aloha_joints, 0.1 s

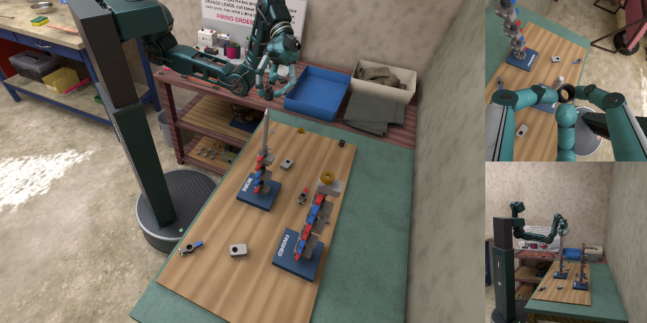R joints 60 77 92 -37 -112 137, 190 -513 419, -58 -34 -74, -44 90 -8, 25, tips 0 -21 142, 17 10 153, 19 -11 99. Torso joints 546. Base. Camera -241 -1007 842, 39 56 -73, 83 -56 2
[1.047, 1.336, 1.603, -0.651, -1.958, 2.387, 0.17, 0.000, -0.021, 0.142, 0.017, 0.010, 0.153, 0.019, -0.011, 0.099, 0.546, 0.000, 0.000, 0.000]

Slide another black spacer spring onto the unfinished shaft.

[1.072, 1.340, 1.577, -0.630, -1.939, 2.384, 0.07, 0.000, -0.017, 0.140, 0.013, 0.007, 0.151, 0.019, -0.010, 0.099, 0.546, 0.000, 0.000, 0.000]
